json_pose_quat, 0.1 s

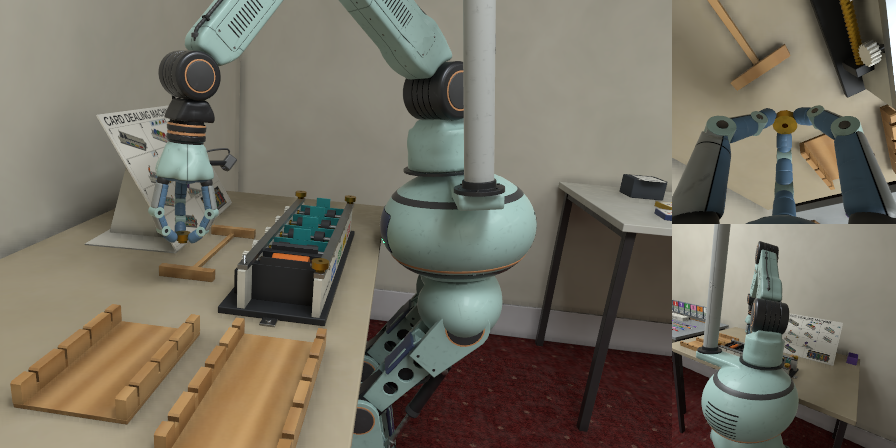R 391 367 102, 4 5 -100, -47 88 3, 20, tips 0 -18 146, 17 10 146, -14 9 146. Base. Camera 61 1135 368, 9 -96 -28, -99 -12 7
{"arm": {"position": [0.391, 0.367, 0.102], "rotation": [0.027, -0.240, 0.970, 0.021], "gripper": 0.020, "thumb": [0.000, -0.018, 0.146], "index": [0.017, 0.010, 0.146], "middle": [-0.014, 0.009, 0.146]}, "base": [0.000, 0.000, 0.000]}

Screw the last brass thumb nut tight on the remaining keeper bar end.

{"arm": {"position": [0.368, 0.376, 0.109], "rotation": [0.028, -0.315, 0.948, 0.027], "gripper": 0.006, "thumb": [0.000, -0.010, 0.143], "index": [0.004, 0.004, 0.140], "middle": [-0.003, 0.004, 0.141]}}
